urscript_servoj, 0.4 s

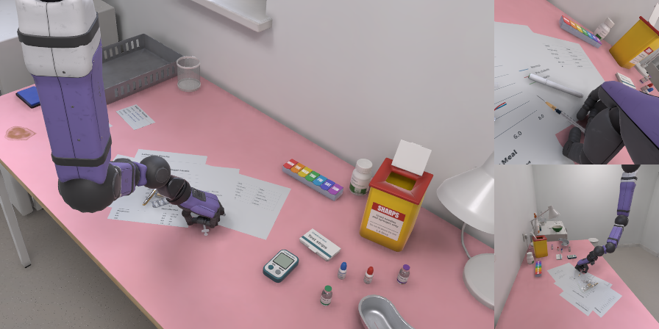R joints -45 -9 70 50 -39 38, 309 67 745, 1 1 -100, 84 -55 1, 1, tips 17 33 103, 19 61 103, 6 36 86, -9 31 78, -18 32 70. Torso joints 456. Base. Camera -314 -665 1732, 56 53 -63, 71 -70 4
servoj([-0.7776, -0.1548, 1.2236, 0.8662, -0.6804, 0.6671])
rq_move(253)
set_thumb([0.017, 0.033, 0.103])
set_index([0.019, 0.061, 0.103])
set_middle([0.006, 0.036, 0.086])
set_ring([-0.009, 0.031, 0.078])
set_little([-0.018, 0.032, 0.070])
set_torso([0.456])
set_base([0.000, 0.000, 0.0000])

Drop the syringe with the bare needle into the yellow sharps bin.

servoj([-0.7779, -0.1559, 1.2267, 0.8675, -0.6855, 0.6614])
rq_move(255)
set_thumb([0.017, 0.036, 0.104])
set_index([0.019, 0.058, 0.104])
set_ring([-0.009, 0.032, 0.078])
set_little([-0.018, 0.033, 0.070])
